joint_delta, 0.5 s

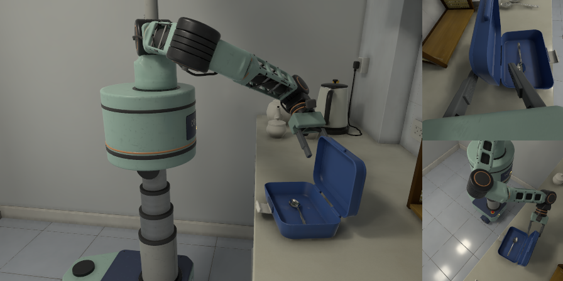R joints 64 90 68 111 36 -97 123, 570 -286 131, 29 -74 -61, -93 -37 0, 56. Torso joints 310. Camera 391 -1099 431, -14 94 -32, 99 14 0

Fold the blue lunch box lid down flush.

R607478397650335621471500 T506
